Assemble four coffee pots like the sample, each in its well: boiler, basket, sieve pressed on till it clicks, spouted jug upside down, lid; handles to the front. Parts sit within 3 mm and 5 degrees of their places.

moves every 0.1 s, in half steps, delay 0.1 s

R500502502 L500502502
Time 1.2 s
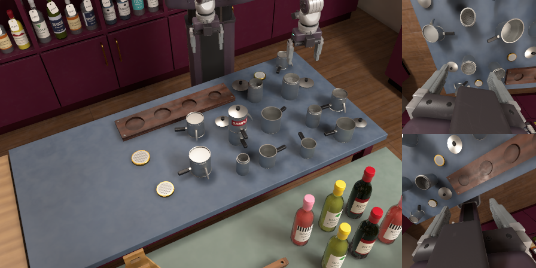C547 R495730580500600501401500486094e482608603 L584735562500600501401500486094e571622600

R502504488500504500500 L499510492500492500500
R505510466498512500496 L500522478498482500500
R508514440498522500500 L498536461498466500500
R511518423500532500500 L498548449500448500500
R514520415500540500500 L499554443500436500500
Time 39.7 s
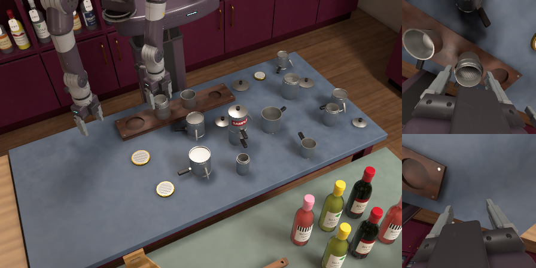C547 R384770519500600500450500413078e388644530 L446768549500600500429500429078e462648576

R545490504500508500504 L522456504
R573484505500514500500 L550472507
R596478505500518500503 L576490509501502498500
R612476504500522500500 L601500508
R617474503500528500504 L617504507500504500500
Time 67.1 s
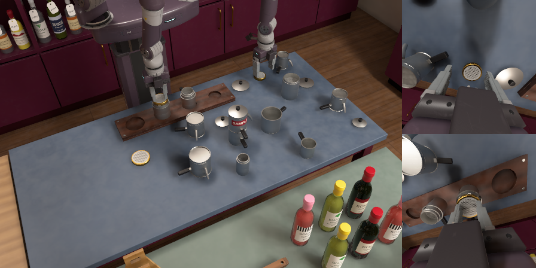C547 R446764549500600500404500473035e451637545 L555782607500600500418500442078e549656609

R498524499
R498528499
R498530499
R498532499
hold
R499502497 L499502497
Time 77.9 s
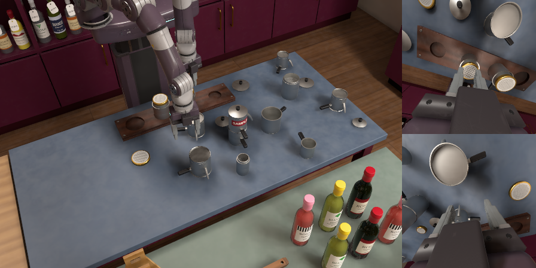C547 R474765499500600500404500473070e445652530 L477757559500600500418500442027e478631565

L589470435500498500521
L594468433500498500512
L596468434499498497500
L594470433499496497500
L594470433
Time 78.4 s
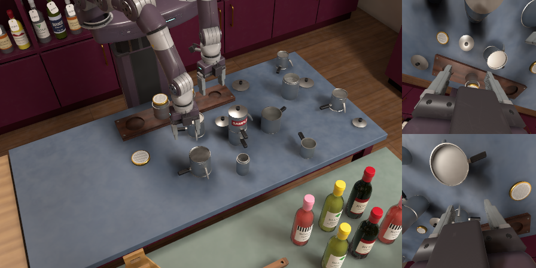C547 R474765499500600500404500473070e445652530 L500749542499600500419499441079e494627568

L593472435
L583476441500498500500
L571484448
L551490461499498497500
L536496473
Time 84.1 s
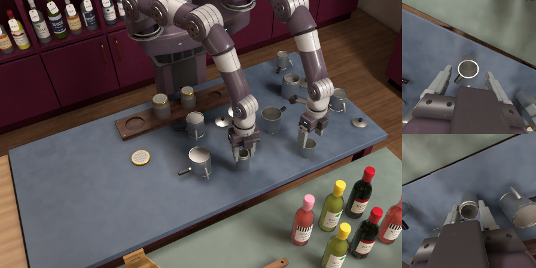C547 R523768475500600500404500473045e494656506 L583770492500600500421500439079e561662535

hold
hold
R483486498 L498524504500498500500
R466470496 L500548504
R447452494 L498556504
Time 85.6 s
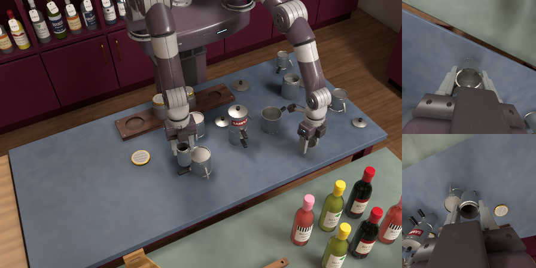C547 R470751467501600500404501473045e462631498 L583779492500600500421500438053e562672535

R386538486 L450442493
R394540488 L425432489500496500500
R408536488 L407428489502496501500
R430528492 L401426489502494501500
R451520496 L400426490501494503500
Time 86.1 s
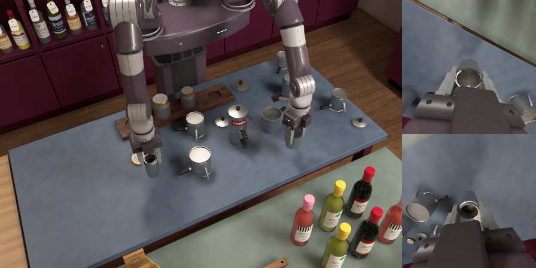C547 R443759464501600500404501474045e444637492 L565762490501600500423500436053e553654533

R473512500 L398426494501494503500
R491504500 L396430497502494501500
L394440501502494501500
L396450502499494502500
L410468506499494502500
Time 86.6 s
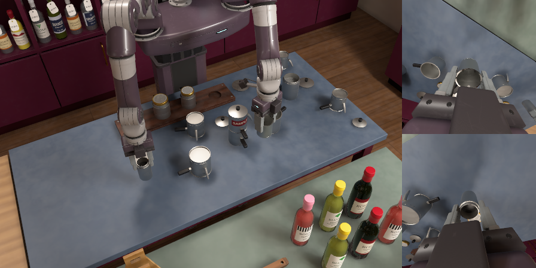C547 R439761463500600500404500474045e439640491 L538744489501600500427501432053e535637535

L427482508501494503500
L449494508
L462498508500498500500
L457504510500496500500
L441508515
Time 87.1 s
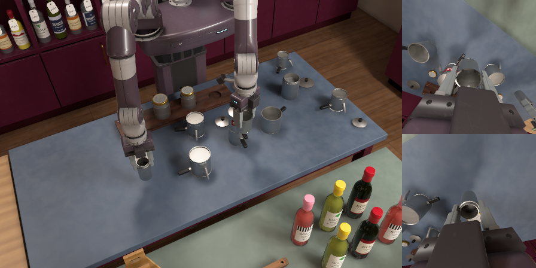C547 R439761463500600500404500474045e439640491 L523741490500600500430500429053e525632537

L420518530500494500500
L406528545499492502500
L406540563499494502500
L420548576501494503500
L441548582
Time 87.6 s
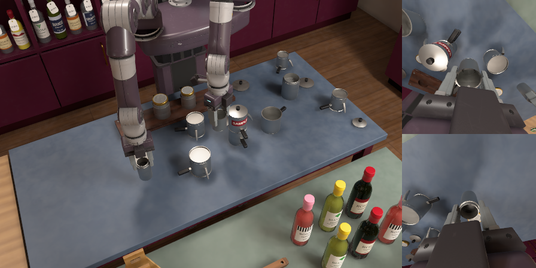C547 R439761463500600500404500474045e439640491 L501748501501600500434500425053e512633539

L462544581500496500500
L480536566500496500500
L491526545
L496514525
hold
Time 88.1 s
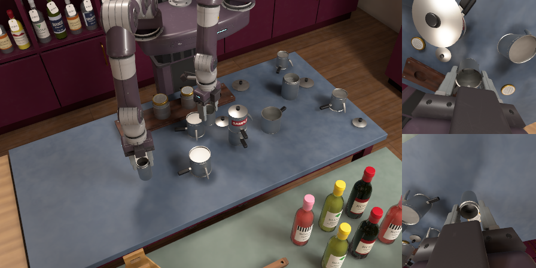C547 R439761463500600500404500474045e439640491 L494757517500600500436500423053e504635542

hold
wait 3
L504502502
hold
hold
hold
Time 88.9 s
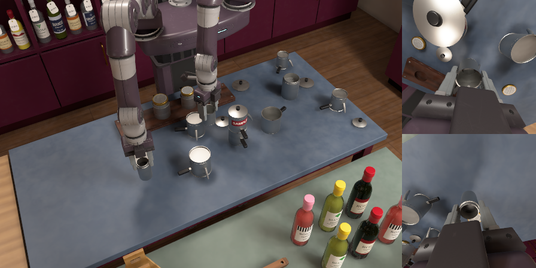C547 R439761463500600500404500474045e439640491 L494757518500600500436500423053e504636542

B497502500
B490508500
B479517500
B469526500
B460532500
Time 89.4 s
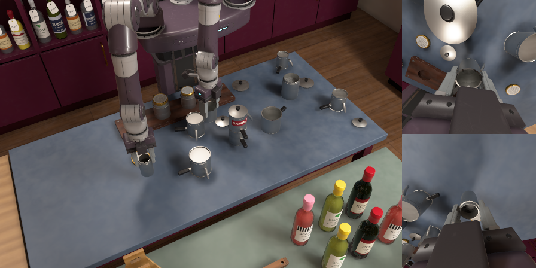C547 R440762470501600501404501474045e440640496 L496758524500600501436501423053e505636548

B455537500
B452539500
B452539500
B455536500
B461532500
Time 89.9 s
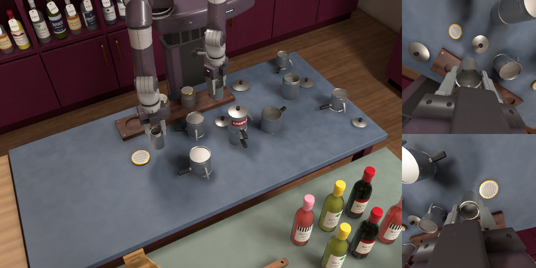C547 R448761501500600500404500474045e448640525 L503757556500600500436500423053e512636577

L500502500 B469525500
B479517500
B490508500
hold
R500504496502500501500
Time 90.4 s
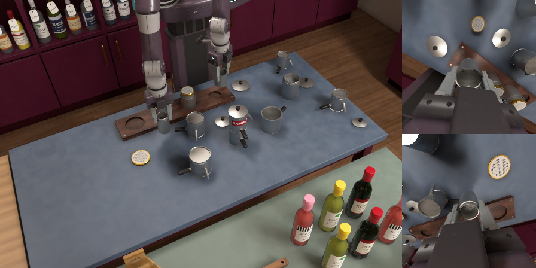C547 R452761517500600500404500473045e452640543 L507757571500600500436500423053e516636595

hold
hold
hold
hold
R499502502
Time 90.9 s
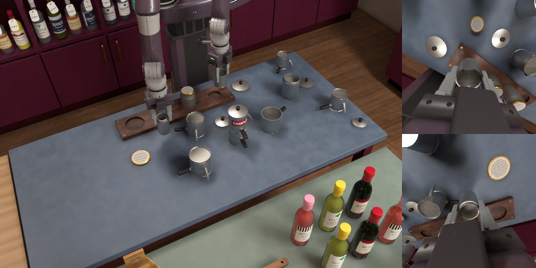C547 R452761516500600500404500473045e452640543 L507757570500600500436500423053e516636595

hold
hold
hold
L501516503
L499534502
L497550501
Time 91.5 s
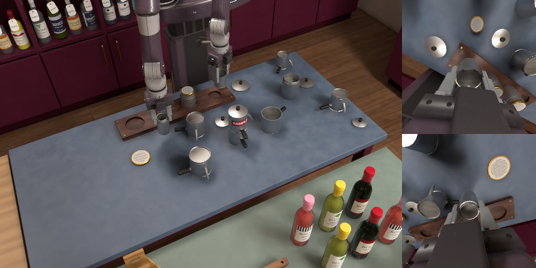C547 R451761516500600500404500473045e452640543 L507758570500600500436500423053e516637595

L499556502
L499550502
L499536502
L499520502
hold
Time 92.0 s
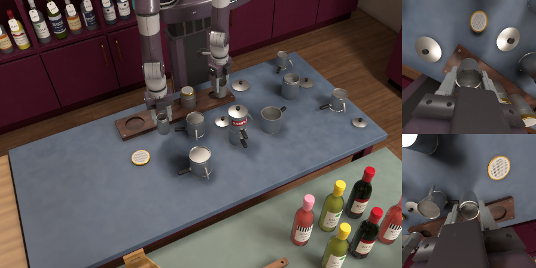C547 R451761516500600500404500473045e452640543 L506771570500600500436500423053e514648591

hold
hold
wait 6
L489506513499500502500
L475510523
L471512526500502500500
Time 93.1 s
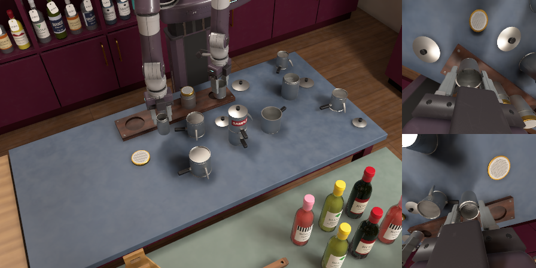C547 R451761516500600500404500473045e452640543 L506772571500600500436500423053e514648591

L476512521
L487512513
L497512505
L501516503
L501518503
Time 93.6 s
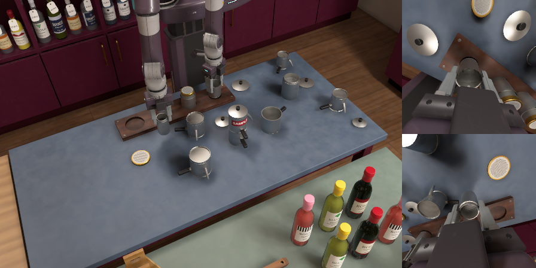C547 R451761516500600500404500473045e452640543 L501775575500600500436500424053e509651592

L499514502
L500510500
L502506501
hold
hold
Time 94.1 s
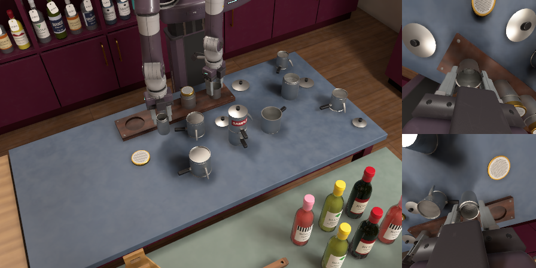C547 R451761516500600500404500473045e452640543 L501778575500600500436500424053e509654592

hold
L499502502
hold
L499504502
L501506503
L501504503
L501502503500500500518
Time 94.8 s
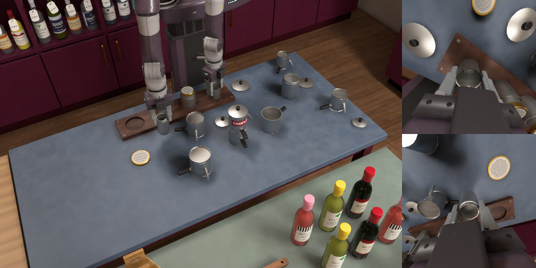C547 R451761516500600500404500473045e452640543 L501779575500600500436500424053e509654592

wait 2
L500502500
L500500500
L501486503
R503498504 L501470503
R514486516 L505454503
